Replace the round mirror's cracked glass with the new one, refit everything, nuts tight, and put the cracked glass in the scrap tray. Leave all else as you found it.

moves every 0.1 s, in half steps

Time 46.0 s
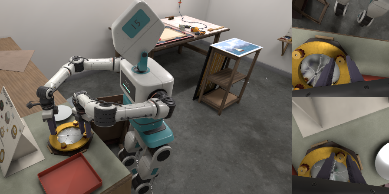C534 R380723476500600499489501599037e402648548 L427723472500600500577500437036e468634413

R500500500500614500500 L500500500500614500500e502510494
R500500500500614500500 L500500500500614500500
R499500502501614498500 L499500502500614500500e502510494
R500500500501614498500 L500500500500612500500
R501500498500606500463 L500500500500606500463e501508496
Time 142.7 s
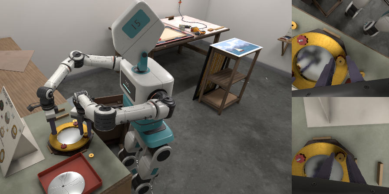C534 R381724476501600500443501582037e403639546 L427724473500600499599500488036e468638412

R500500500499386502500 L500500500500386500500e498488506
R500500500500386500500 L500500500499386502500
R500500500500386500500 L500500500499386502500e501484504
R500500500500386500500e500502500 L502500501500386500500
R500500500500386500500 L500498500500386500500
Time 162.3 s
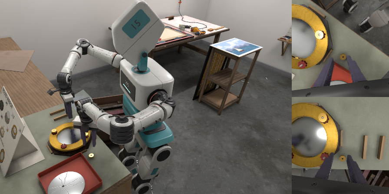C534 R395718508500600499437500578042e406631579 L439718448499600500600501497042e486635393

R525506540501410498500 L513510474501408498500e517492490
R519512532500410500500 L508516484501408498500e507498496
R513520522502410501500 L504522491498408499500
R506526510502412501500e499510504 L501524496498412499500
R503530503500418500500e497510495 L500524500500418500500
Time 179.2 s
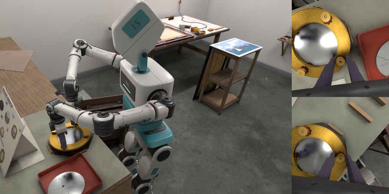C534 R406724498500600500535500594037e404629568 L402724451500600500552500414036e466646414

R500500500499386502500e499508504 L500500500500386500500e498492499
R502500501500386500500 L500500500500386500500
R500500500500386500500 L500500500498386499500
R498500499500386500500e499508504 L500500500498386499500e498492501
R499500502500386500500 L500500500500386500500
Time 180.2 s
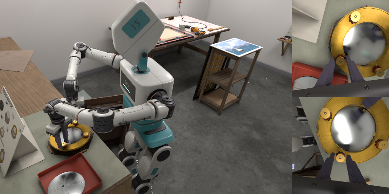C534 R406724498500600500407500465037e403634570 L402724451500600500530500595036e466643414

R500500500499386502500 L501500502500386500500
R500502500500386500500 L500500500500386500500e499490504
R500500500500386500500e500504500 L500500500500386500500
R500500500500386500500 L500500500500386500500
R500500500500386500500 L501500498500386500500e499488504
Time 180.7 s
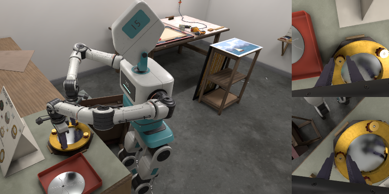C534 R406724498500600500489500401037e403636571 L402724451500600500429500570036e466640415

R500500500502386501500 L500498500500386500500
R500498500499386502500 L500500500500386500500
R500500500500388500500e499504502 L500502500500386500500e501488504
R500502500502388501500 L500500500500388500500
R500500500500394500463 L500498500500396500463
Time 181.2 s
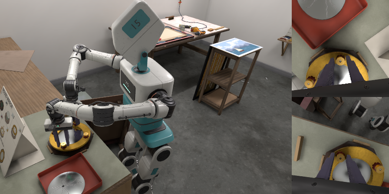C534 R406724498500600500582500443037e403638571 L402724451501600500404501471036e465637417

R500500500500434500500 L500500500500434500500
R500500500500476500500 L500500500500476500500
hold
hold
hold
R500500500500510500500 L500500500500510500500e499494504
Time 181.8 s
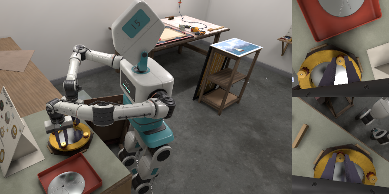C534 R406724498500600500592500460025e403639571 L402724451501600500412501452025e465637417

R500500500500550500500e501492498 L500500500500550500500e502498501
R500500500500592500500 L500500500500592500500
R500500500500610500500 L500500500500610500500
R500500500500614500500e501492498 L500500500502614501500e502510494
R500500500500614500500 L500500500502614501500
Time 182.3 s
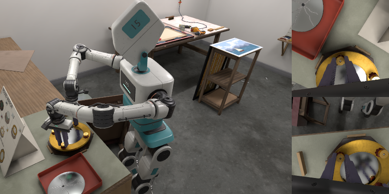C534 R406724498500600500535500406025e403637571 L402724451500600500405500530025e466638416

R500500500500614500500 L500500500500612500500
R500500500500614500500e501492498 L500500500500614500500e501510496
R500500500500614500500 L500500500500614500500
R500500500500614500500 L500500500500614500500e501510496
R500500500498614499500e502490499 L500500500502614501500
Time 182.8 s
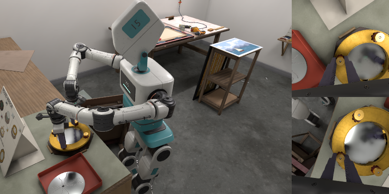C534 R406724498500600500442500419025e403635570 L402724451500600500472500596025e466641415

R500500500498614499500 L500500500500614500500
R500500500500614500500 L500500500500614500500e498508499
R500500500500614500500 L500500500501614498500
R500500500498614499500 L500500500501614498500e502504499
R500500500498614499500 L499500502500614500500
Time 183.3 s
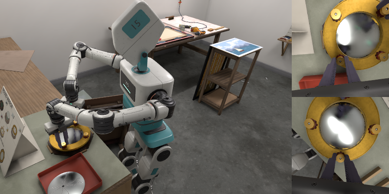C534 R406724498500600500403500525025e403633570 L402724451500600500579500561025e466644414

R500500500500614500500e502486499 L499500502500614500500
R500500500500614500500 L500500500501614498500
R500500500498614499500 L500500500501614498500e502504499
R500500500498614499500 L500500500502614499500
R500500500498614499500e503488497 L499500502501614498500e500504500
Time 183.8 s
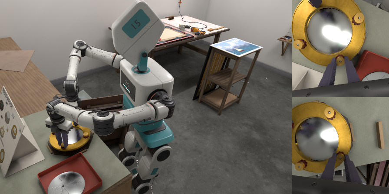C534 R406724498499600500477500597025e404631569 L402724451500600500591500458025e466646414

R500500500499614498500 L500500500500614500500
R500500500498614499500 L500500500500614500500e500500500
R500500500498614499500 L500500500500614500500
R500500500500606500512e503488495 L500500500500606500511
R500500500500566500500 L500500500500566500500
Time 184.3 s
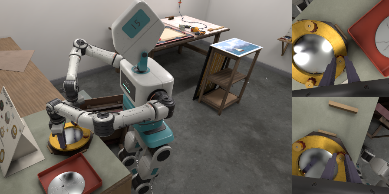C534 R406724498500600500574500567025e405627567 L402724451500600500507500400025e466647414

hold
hold
L500502500500500500500
hold
L500500500
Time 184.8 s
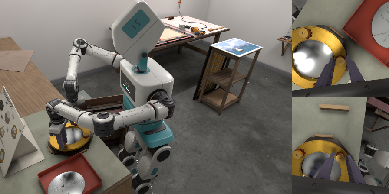C534 R406724498500600500580500559037e405627567 L402724451500600500497500400036e466647413

hold
hold
R500500500500452500500 L500500500500452500500
R500500500500404500500 L500500500500402500500e499492502
R500500500500388500500e498506506 L500500500500386500500
R500500500500386500500 L500500500500386500500
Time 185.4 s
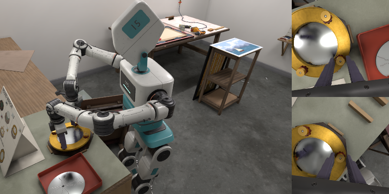C534 R406724498500600500535500594037e404629568 L402724451500600500552500415036e466646414

R500500500500386500500 L502500501500386500500
R500502500500386500500 L500502500500386500500
R500500500499386502500e499508504 L500500500500386500500e498492499
R500500500499386502500 L500500500500386500500
R500500500500386500500 L500498500498388499500e499492504
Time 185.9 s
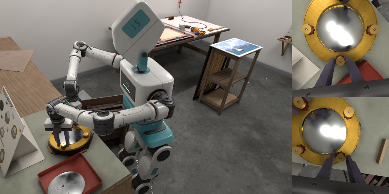C534 R406724498500600500425500566037e404632569 L402724451500600500598500518036e466645414

R500500500500386500500 L500500500498388499500
R498500499500386500500 L500500500500386500500e499490502
R500500500500386500500 L500500500500386500500
R500500500500388500500e500502500 L500498500500386500500
R500500500500388500500 L500500500500386500500e497490505
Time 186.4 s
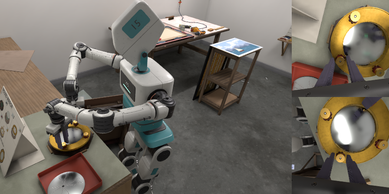C534 R406724498500600500406500465037e403634570 L402724451500600500530500595036e466643414

R500500500500386500500 L500500500500386500500
R500500500499386502500 L500500500500386500500
R500500500499386502500 L500500500500386500500e499490504
R500500500502386501500 L500500500500386500500
R500500500502386501500e499502498 L499500502500386500500e501488504
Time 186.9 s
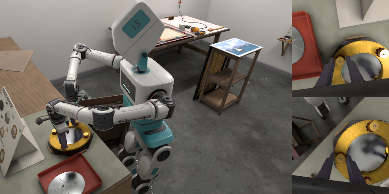C534 R406724498500600500488500401037e403637571 L402724451500600500429500570036e466640415

R500500500500386500500 L500500500500386500500
R500500500500386500500 L500498500500386500500
R500500500500386500500 L500500500500386500500e501486504
R500500500500386500500 L500500500500386500500
R500500500499394502463e500500500 L500500500500394500463
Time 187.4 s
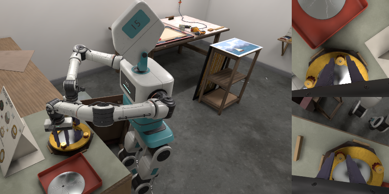C534 R406724498500600499582499443037e403639571 L402724451501600500405501470036e466637417

R500500500501434502500 L500500500500434500500
R500500500502476501500
hold
L500500500500500500500
hold
